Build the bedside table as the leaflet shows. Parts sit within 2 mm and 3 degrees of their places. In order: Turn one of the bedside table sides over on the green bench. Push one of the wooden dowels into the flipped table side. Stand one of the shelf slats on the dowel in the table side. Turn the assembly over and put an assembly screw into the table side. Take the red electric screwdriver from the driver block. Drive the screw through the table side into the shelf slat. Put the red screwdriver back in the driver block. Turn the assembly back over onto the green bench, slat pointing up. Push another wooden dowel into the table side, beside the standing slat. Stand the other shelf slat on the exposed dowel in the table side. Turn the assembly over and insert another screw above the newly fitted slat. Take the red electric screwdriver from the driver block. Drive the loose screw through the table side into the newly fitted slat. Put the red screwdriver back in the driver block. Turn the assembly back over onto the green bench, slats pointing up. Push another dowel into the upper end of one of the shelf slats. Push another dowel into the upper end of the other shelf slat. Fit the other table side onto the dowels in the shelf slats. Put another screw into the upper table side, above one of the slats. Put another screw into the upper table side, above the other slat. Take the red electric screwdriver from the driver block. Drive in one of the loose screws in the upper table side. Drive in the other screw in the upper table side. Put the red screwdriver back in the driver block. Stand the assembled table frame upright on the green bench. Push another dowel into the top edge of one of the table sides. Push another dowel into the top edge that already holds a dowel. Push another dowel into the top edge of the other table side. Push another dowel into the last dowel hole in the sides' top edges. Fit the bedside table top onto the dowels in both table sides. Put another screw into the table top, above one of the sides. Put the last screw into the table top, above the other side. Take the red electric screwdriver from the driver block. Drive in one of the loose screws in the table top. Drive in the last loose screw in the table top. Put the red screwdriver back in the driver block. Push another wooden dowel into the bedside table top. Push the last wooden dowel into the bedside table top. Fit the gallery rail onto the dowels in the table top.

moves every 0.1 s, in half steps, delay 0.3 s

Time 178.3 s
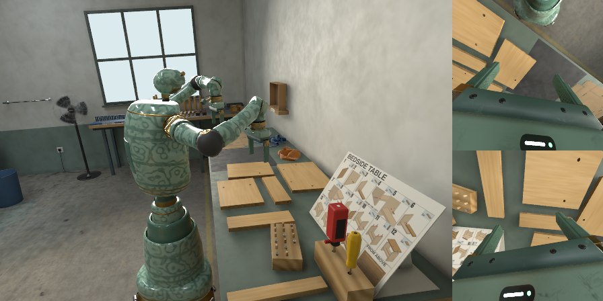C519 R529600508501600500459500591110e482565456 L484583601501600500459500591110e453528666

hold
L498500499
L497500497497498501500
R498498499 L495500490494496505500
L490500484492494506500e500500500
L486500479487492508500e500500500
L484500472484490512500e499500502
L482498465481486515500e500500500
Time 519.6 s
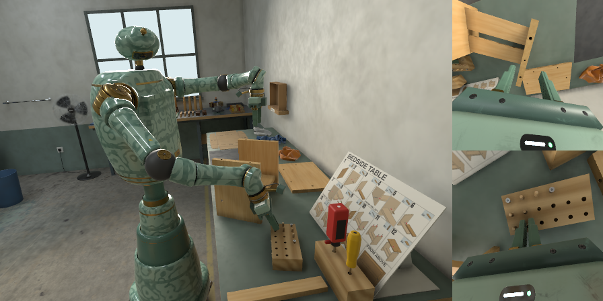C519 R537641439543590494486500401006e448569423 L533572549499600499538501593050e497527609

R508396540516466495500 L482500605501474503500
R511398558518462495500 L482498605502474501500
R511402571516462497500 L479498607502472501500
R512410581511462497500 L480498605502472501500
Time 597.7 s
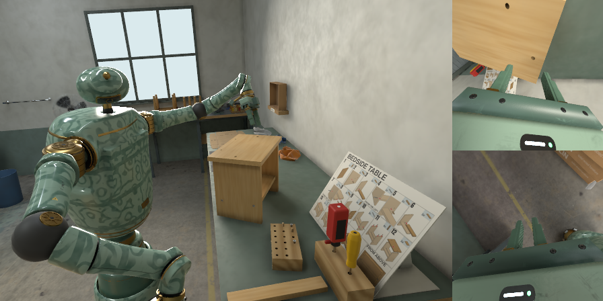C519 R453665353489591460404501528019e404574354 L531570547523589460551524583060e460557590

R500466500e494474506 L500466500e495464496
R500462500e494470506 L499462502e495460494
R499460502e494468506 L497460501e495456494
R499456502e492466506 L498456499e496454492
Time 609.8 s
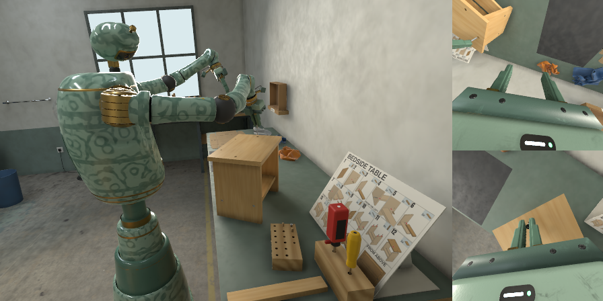C519 R534574545526591533577501436009e494538461 L500539623539589477502525597060e417523618

R498520499
R498516499
R498510499
hold
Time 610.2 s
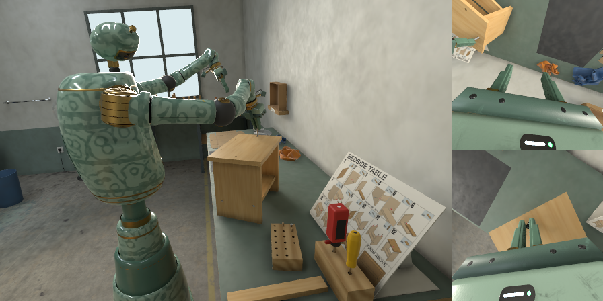C519 R534579545527591533577501436009e494541461 L500539623539589477502525597060e417523618

hold
hold
R498502499
R498500499500500500514
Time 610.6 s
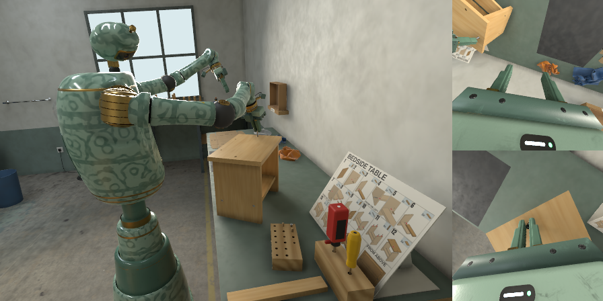C519 R534580545527590533577500436009e494542460 L500539623539589477502525597060e417523618

hold
hold
hold
R500494500
R501474498
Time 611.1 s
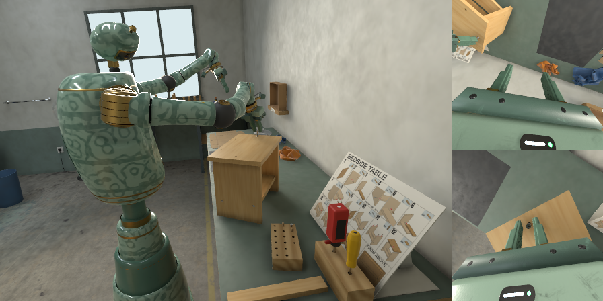C519 R534580545527590533577500436023e494542460 L500539623539589477502525597060e417523618

R505458489502502501500e508472488
R524470455503508503500
R548490419505516506497
R559508397506520506500
R559518393507522504500
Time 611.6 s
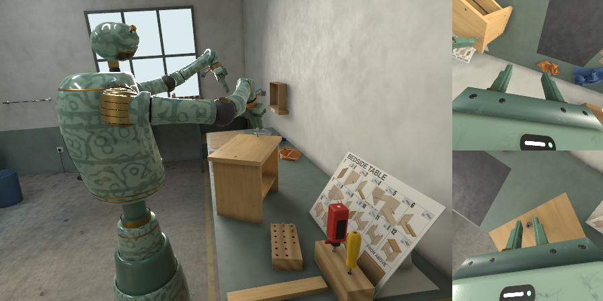C519 R535576545527590533577501436023e494539459 L500539623539589477502525597060e417523618

R554524393507522504500
R552528395507522504500
R547536395505522504500
R542546394503522503500
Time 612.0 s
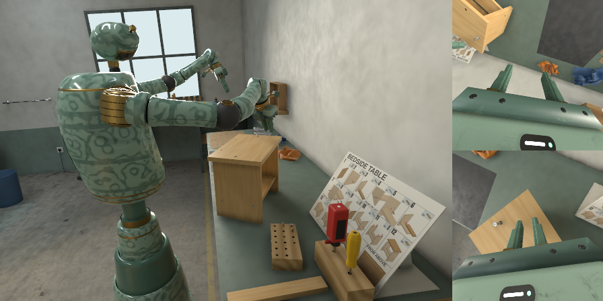C519 R548577522529590534565507425020e497542439 L500539623539589477502525597060e417523618

R535556394501522504500
R528560398501522504500
R523566398501522504500
R516570400499522504500
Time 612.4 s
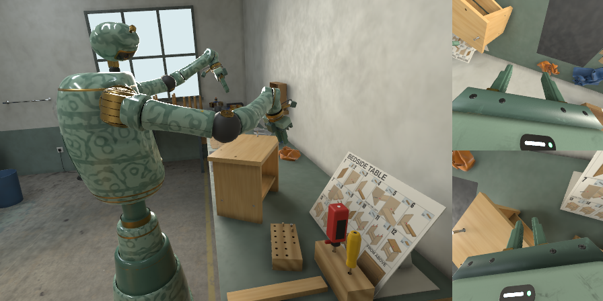C519 R558586499532589532552512415020e495547423 L500539623539589477502525597060e417523618

R510574402497520501500
R500578408496516501500
R488584410492514498500
R476586415490512497500
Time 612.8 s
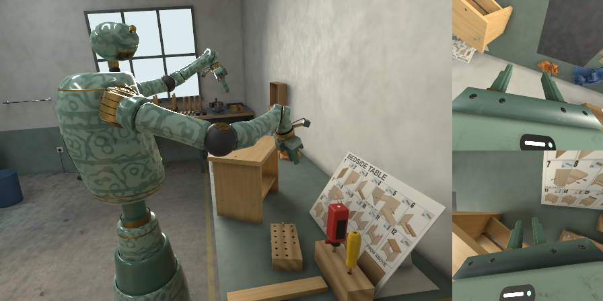C519 R563601477534590527537513408020e490553411 L500539623539589477502525597060e417523618

R464588422490510497500
R455586429489506495500
R455572444489502495500
R463554459492502498500
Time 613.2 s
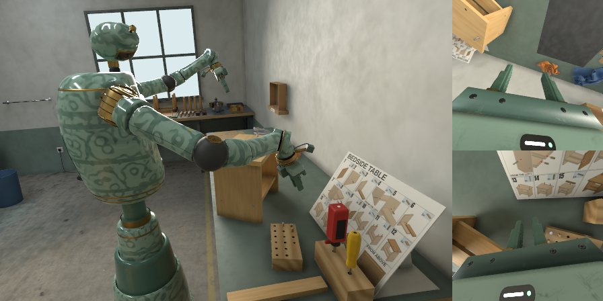C519 R560617460537591519528509404020e485557403 L500539623539589477502525597060e417523618

R479530479496500499500
R494508492
R498500499
hold
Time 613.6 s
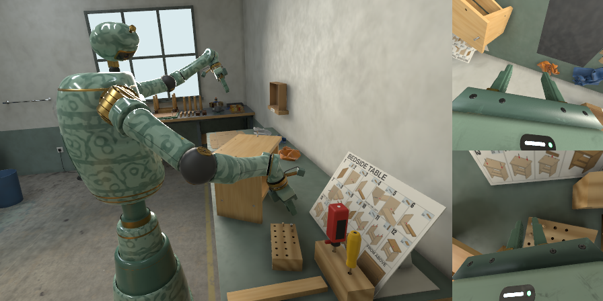C519 R552633447540591511525501403020e478561395 L500539623539589477502525597060e417523618

hold
R500498500
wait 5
R504524499501500498500
R511546499
R509546499501502498500
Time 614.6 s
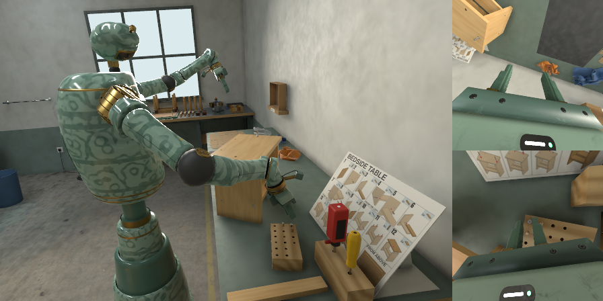C519 R551634446540591511526500403020e477561395 L500539623539589477502525597060e417523618

R503532499
R498516499
R498504499
hold
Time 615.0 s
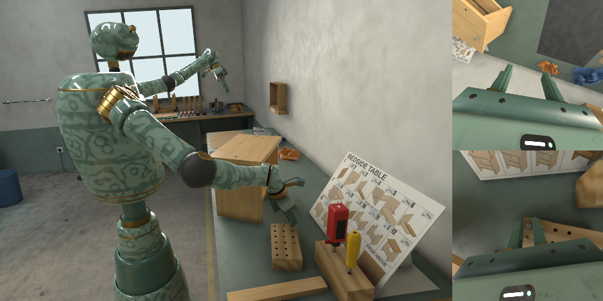C519 R553642446541590511525500403020e477565398 L500539623539589477502525597060e417523618

R501498498500500500481
hold
hold
hold
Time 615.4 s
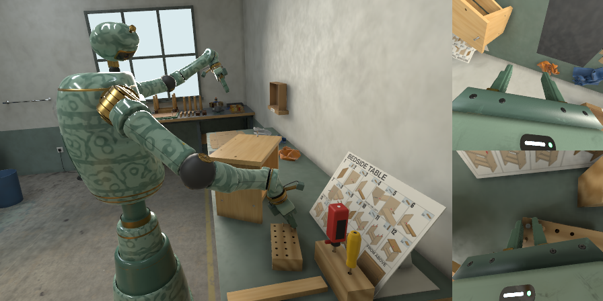C519 R552644446541590511525500403020e477566399 L500539623539589477502525597060e417523618

hold
hold
R500486500
R500470500e505480489
R498454499
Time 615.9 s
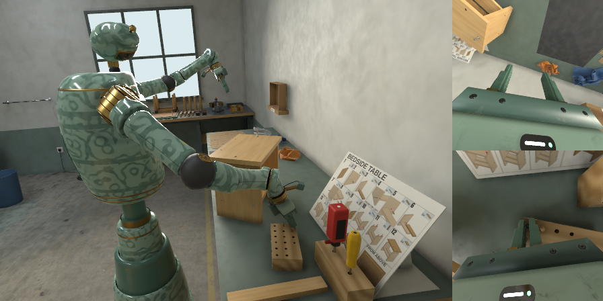C519 R553644446541590511525500403008e477566399 L500539623539589477502525597060e417523618

R498444499
R500426500499502502500
R499408497501508504500
R491394495503524516500
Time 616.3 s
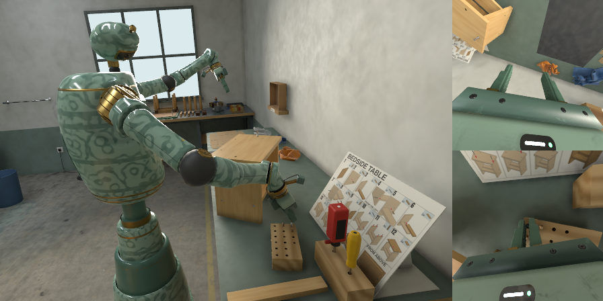C519 R553636446542590511525500403008e478562396 L500539623539589477502525597060e417523618

R482390492505538525500
R466390500502542526500
R450394512497540522500
R437404520493536515500
